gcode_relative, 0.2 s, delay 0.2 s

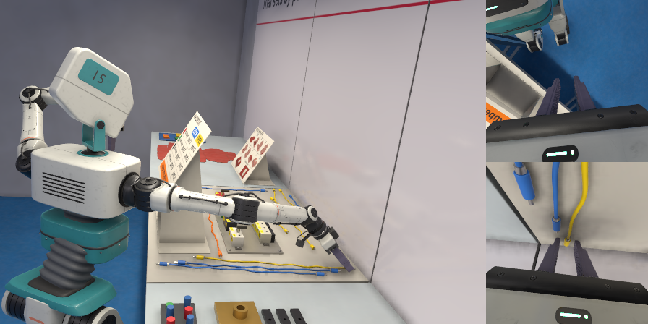R 443 -860 20, 30 -64 -71, 90 43 0, 32. L 319 141 262, -5 0 -100, 7 100 0, 32. Base. Camera -1083 -950 752, 91 33 -25, 36 -93 11

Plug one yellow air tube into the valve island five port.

T1 G91 G1 X0.0 Y0.0 Z-2.0
